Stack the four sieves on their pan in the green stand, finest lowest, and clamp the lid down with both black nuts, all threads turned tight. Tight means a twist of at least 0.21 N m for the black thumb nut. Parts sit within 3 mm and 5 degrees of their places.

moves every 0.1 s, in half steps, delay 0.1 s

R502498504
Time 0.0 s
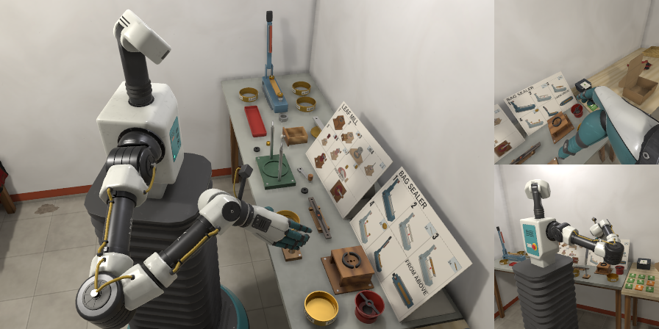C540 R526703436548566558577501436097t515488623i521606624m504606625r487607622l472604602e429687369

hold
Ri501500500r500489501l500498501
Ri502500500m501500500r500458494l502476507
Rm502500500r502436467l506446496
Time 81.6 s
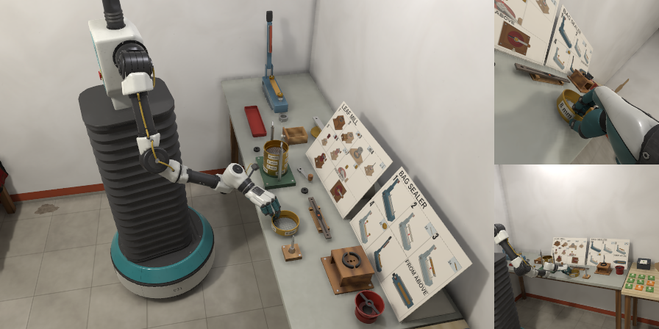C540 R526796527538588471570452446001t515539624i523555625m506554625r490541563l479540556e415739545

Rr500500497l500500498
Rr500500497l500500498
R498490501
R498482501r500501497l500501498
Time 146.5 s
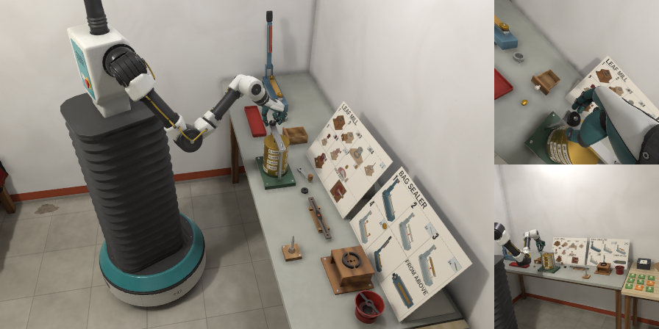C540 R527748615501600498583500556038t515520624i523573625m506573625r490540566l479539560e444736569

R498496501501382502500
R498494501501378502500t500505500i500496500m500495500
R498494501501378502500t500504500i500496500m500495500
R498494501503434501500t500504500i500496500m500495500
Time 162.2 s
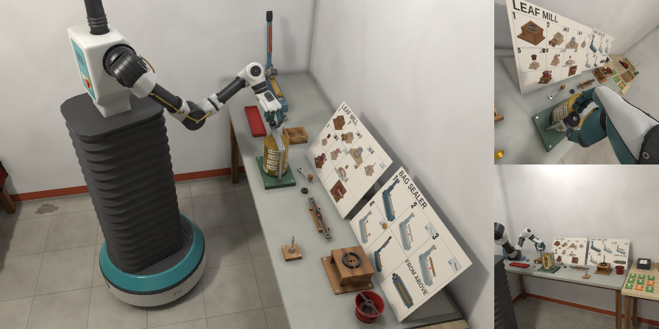C540 R527748615500600500566500425038t515520625i524573625m506573625r490540565l478540558e443732605

hold
R496496500500482500500
R496496500500448500500
R497496499500422500500t500505500i500496500m500495500
R497496499500410500500
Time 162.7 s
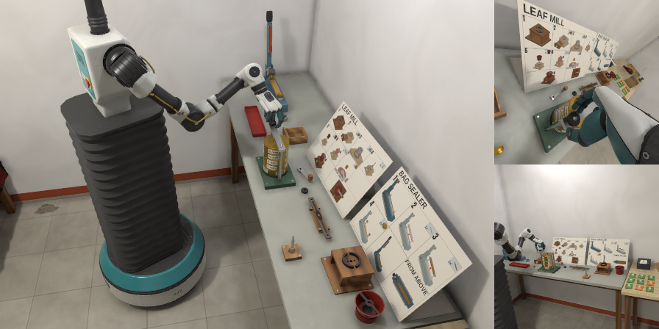C540 R527748615500600500580500441038t515521625i523573625m506573625r490540566l478540559e440736600

R498496501500428500500t500505500i500496500m500495500
R496496502499454498500t500505500i500496500m500495500
R498496501500480500500t500500499i500496500m500495500
R496498502500492500500i500496501m500495500
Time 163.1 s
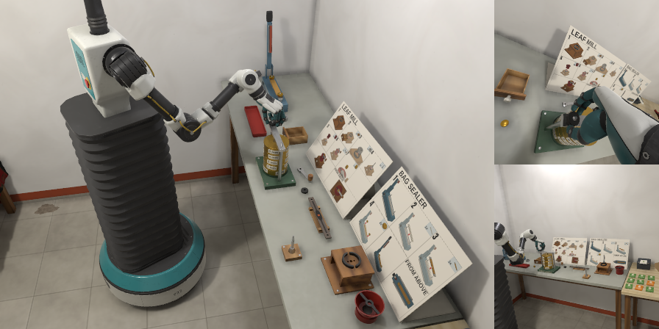C540 R527748615500600499598499479027t515526625i523568625m506567626r490540566l478540559e438739592

R498496501t500502499i500501500m500499499
R496498502502504499500t501516497i499496499m500495498r500501498l500500499
R496496502502516499500t502528492i499489496m499489495r500500497l500500497
R496496502500530500500t504534487i498484495m499484493l501500497
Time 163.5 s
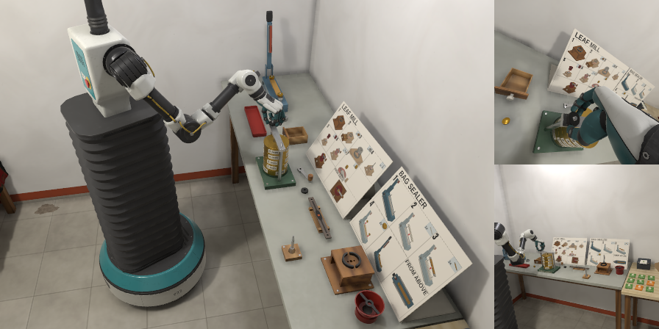C540 R527748615500600500598500479024t515527624i523566625m506565625r490540565l478540559e438739593

R498496501500542500500r500500497
R500496500500546500500t506532487i497484494m500482492r500500497l501501498
R500496500499548498500l500500498
R498496501499548498500t510532487i498485495r500500497l500500498
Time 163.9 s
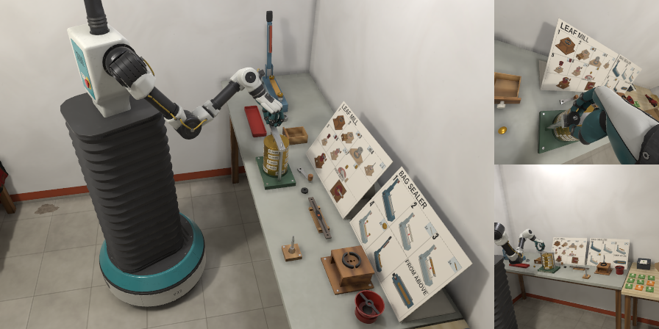C540 R527748615500600500589500454021t510529624i524564625m507565625r490540562l479540555e439736599

R497496499500548500500t512533487l500500498
R497496499500546500500
R497496497500538500500t514533486i497488496r500501497l500501498
hold
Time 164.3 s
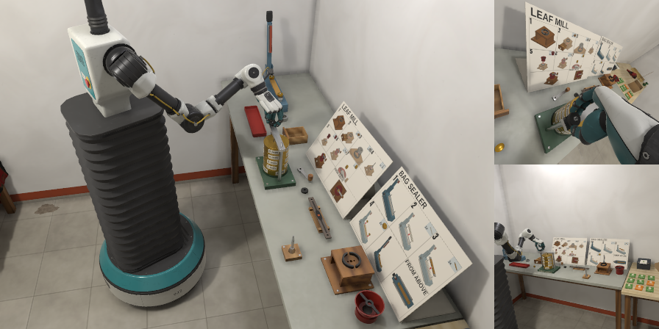C540 R527748616501600500570500429020t507529623i525562624m508565625r490540559l479540553e442733604

R495496498t518534486l500501498
R495496498498502501500
Rt520534486m497481492r499501499l500501499
hold
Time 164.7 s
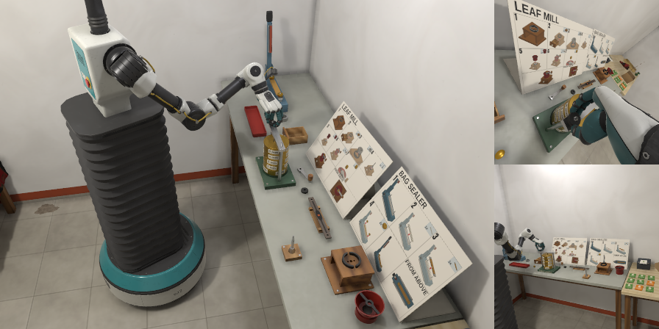C540 R527748615501600500567499425020t507529623i525562625m508565625r491541557l478541551e442732605

Rt515526491i497491497m498486494
Rt504509498i499496499m500495498r501500500
R497496499t498499500i500501500m501501500r501499501l500499500
Rt498497500i500503500m501504500
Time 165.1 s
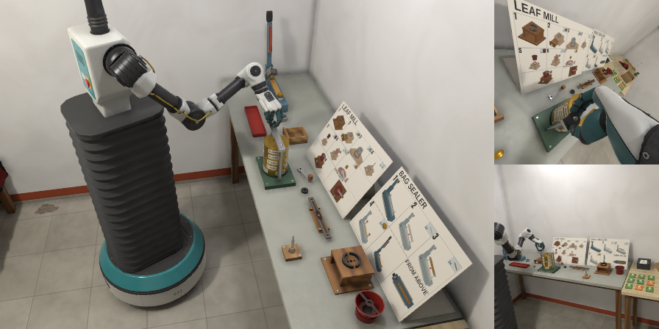C540 R527748615500600499566499425021t508528624i526563625m507565625r490542556l478542551e442732605

Rt499496500i500505500m501505500
Rt504491500i500510500m500509500r499500503l500500503
Rt506493500i499508500m499505500r499499504l501499503
Rt506496501i498504501r499501505l501498506
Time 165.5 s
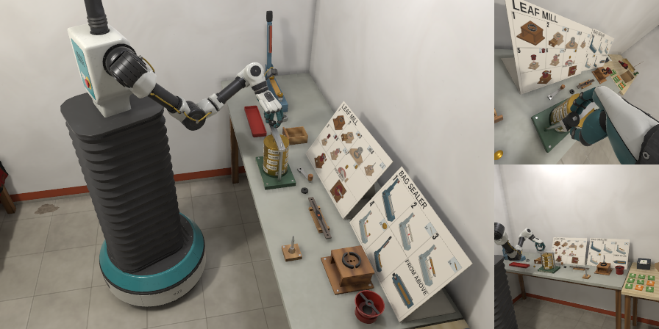C540 R527748615500600499566499425035t509522624i526571625m508573625r490541558l478541552e443732605

Rt504500501r500500505
Rt502501500i499499500r500500504l500500503
R496494502t502501500r500499503l500500502
R496486502r500500502l500500502
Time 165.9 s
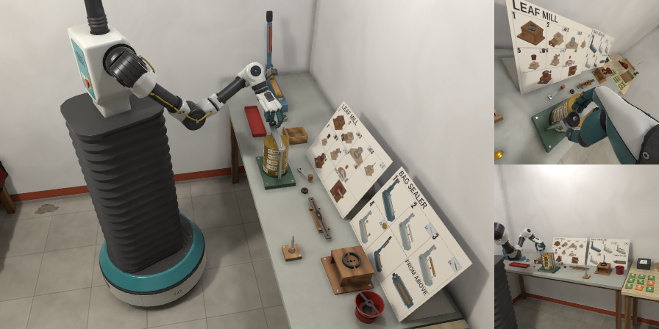C540 R527748615500600499566499425038t514520625i524572625m507574625r490540564l478539557e443732605

R496478502
R496466500498496496500
R496462500498490494500
R496464500495480489500
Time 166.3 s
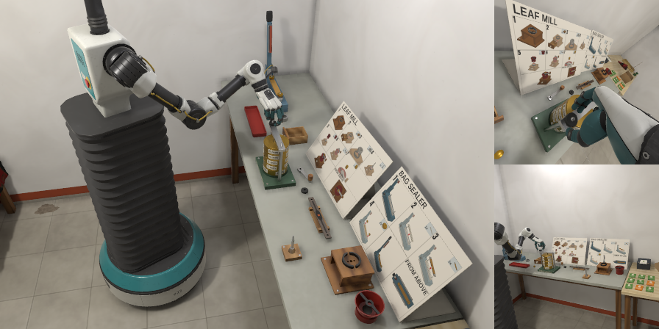C540 R527743615502600499567498426038t515520625i524572625m507574625r490540566l478539559e443732606

R496472500494472485500
R495478498492468482500
R497480497492466482500i500501500
R498482494492466482500
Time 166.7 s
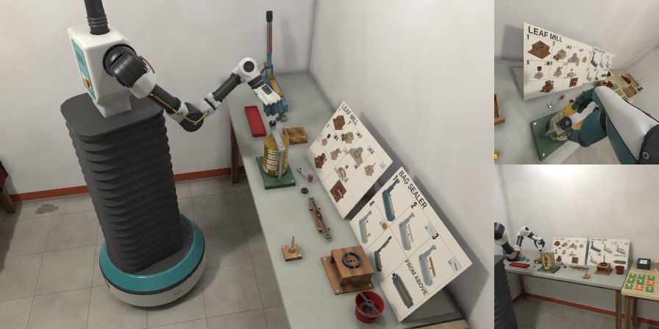C540 R527739615512599496579488440038t515520625i524572625m507574625r490540566l478539559e438736603

R497484493492466482500
R499486492492468482500
R500488489492468482500
R501488487490466482500
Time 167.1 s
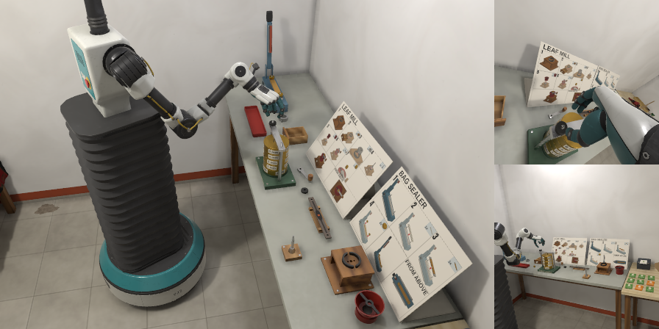C540 R527736613525597494588475460039t515520625i524573625m507574625r490540566l478539559e433740597

R501490487492466482500
R502490484492466482500
R501490482492468482500
R501490482493472483500
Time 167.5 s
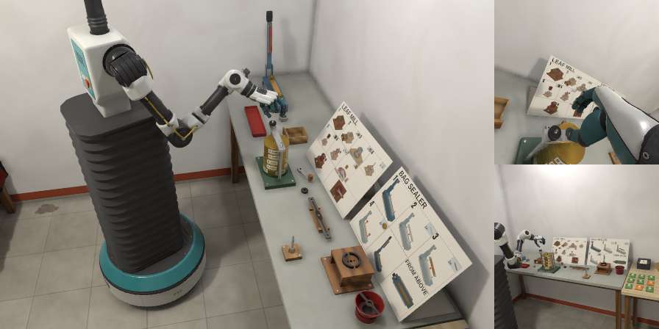C540 R529735610537593496591463483039t515520625i524573625m507574625r490540566l478539559e429744585

R503490486494478487500
R502492490496484491500
R501494493498490494500
hold
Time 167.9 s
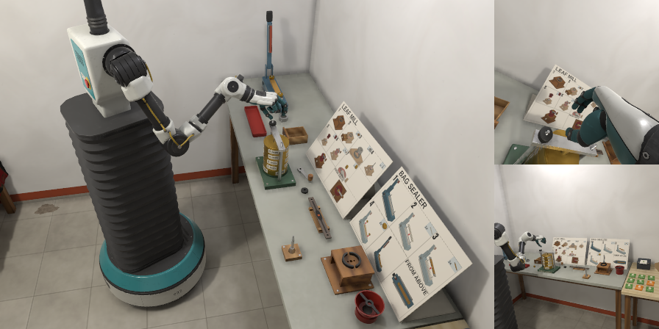C540 R530733607545589498589455497039t515520625i524573625m507574625r490540566l478539559e428745576

hold
hold
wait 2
B499499501
B498496502
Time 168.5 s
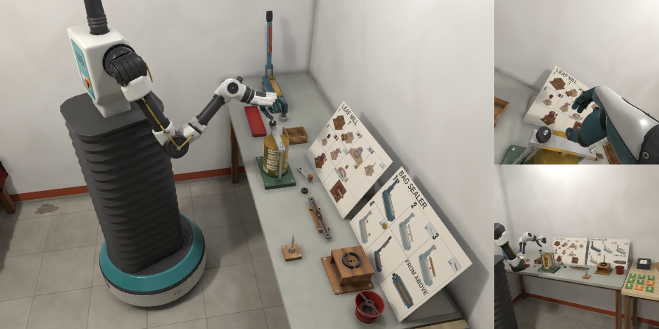C540 R530733607545589499589455498039t515520625i524573625m507574625r490540566l478539559e428745575

B496492504
B494488507
B492484510
B490480513
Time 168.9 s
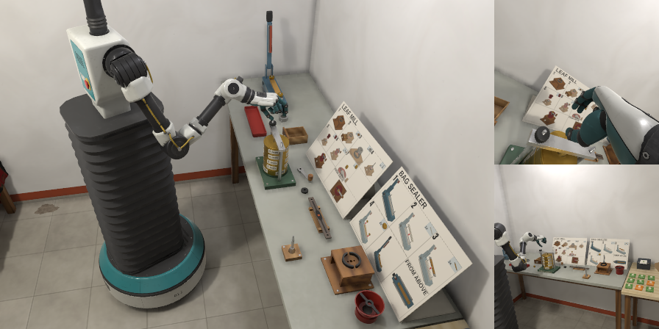C540 R531733606545589499589455499039t515520625i524573625m507574625r490540566l478539559e429745571

B487477515
B486473517
B484470519
B483466521
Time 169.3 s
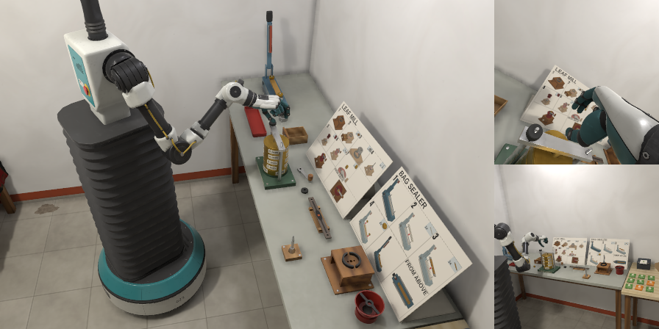C540 R532733601545589501589454504039t515520625i524573625m507574625r490540566l478539559e433745562

B481464522
B480461523
B480460525
B479458526
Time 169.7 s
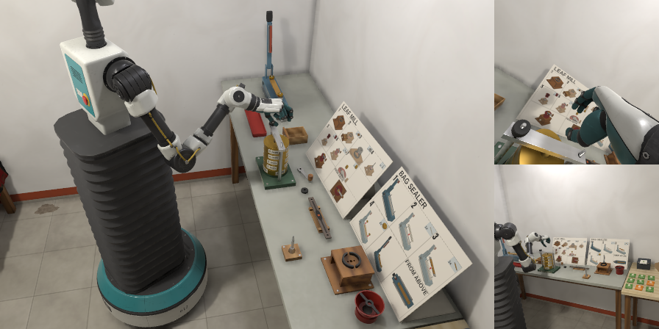C540 R535733594545589504589455509039t515520625i524573625m507574625r490540566l478539559e439745548

B478457527
B478457527
B478456527
B478456527
